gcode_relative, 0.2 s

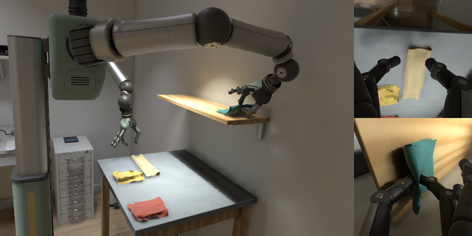R 640 -257 396, -6 73 -68, -4 68 73, 0, tips 0 -4 144, 23 78 145, 0 13 148, -23 78 145. L 344 301 93, 15 -8 -99, 99 8 15, 40, tips 0 30 145, 23 -100 132, 0 -28 147, -23 -100 131. Base. Camera -15 -1034 560, 42 88 -22, 91 -42 7

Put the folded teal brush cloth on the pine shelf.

T1 G91 G1 X0.6 Y-4.7 Z-3.4 A0.6 B-0.3 C0.0 S0.0
